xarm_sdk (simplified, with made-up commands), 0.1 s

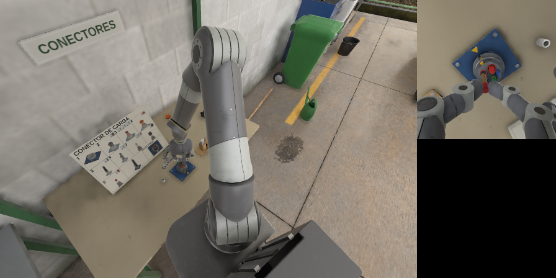R 484 -43 118, 3 6 -100, 40 92 7, 4, tips 0 -16 176, 30 97 176, 0 11 178, -30 95 176. Base. Camera 1 115 943, 50 -34 -80, -57 -82 0
arm.set_servo_cartesian([483.9, -42.6, 118.3, 175.9, 0.0, 156.6])
arm.set_gripper_position(20)
arm.move_thumb(0.0, -16.0, 175.6)
arm.move_index(30.3, 97.4, 175.7)
arm.move_middle(0.0, 10.9, 178.1)
arm.move_ring(-30.3, 94.7, 176.5)
base.move(0.0, 0.0, 0.0)

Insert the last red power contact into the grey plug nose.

arm.set_servo_cartesian([483.5, -43.2, 117.2, 174.9, -0.3, 156.6])
arm.set_gripper_position(0)
arm.move_thumb(0.0, -6.4, 171.7)
arm.move_index(30.3, 97.0, 175.8)
arm.move_middle(0.0, -3.9, 171.3)
arm.move_ring(-30.3, 94.6, 176.6)
base.move(0.1, 0.0, 0.0)
